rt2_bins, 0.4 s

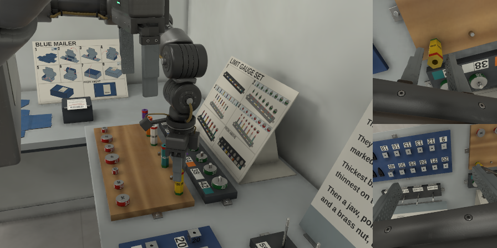R 311 -155 386, 0 0 -100, 0 100 0, 110. L 466 37 66, -1 0 -100, 58 81 0, 35. Base. Camera 172 -652 540, 37 83 -41, 92 -40 3

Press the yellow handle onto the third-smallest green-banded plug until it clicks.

0 128 128 128 128 128 128 0 128 128 119 128 127 129 174 128 128 128
